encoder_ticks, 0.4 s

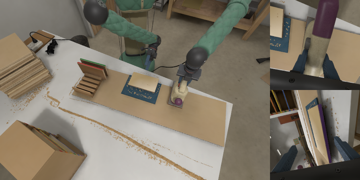R joints 94 2 -133 114 35 -111 60, 663 38 874, 85 -40 -34, -31 14 -94, 90. L joints 93 39 -100 86 -88 81 -158, 895 220 988, 0 0 -100, 42 91 0, 34. Torso joints 719. Base. Camera 1306 -75 1669, -49 1 -87, 8 100 -3
3119,2066,534,3348,2450,788,2735,90,3101,2486,905,3023,1050,2971,252,34,719,0,0,2048

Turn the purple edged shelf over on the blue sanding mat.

3107,2083,521,3287,2406,831,2697,90,3101,2488,911,3026,1048,2976,252,24,721,0,0,2048
